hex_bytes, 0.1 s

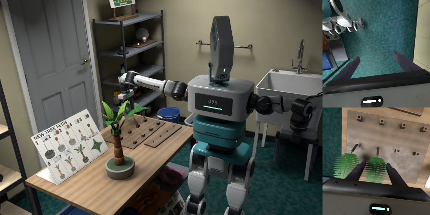R -273 963 2049, 9 99 -5, -51 0 -86, 78. L 528 781 1107, 0 100 0, 86 0 -50, 128. Base. Camera 1069, -2 41 91, 100 4 0

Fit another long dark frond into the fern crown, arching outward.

8028027BC800800800787800800800800800800000800800800
